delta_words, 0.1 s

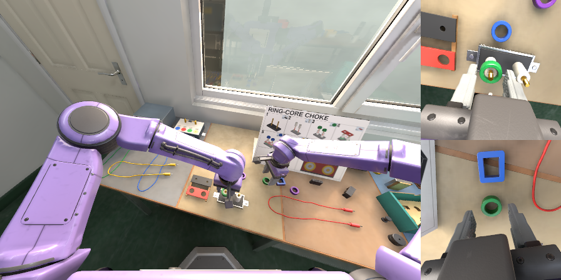R 272 595 319, 0 100 0, 14 0 -99, 52. L 63 561 241, 1 100 6, 97 0 -26, 43. Base. Head 0 47. Camera 1393, 0 73 68, 100 0 0

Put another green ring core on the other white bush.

R right 0 L up 2 tipnear 3 tipleft 1 E501500
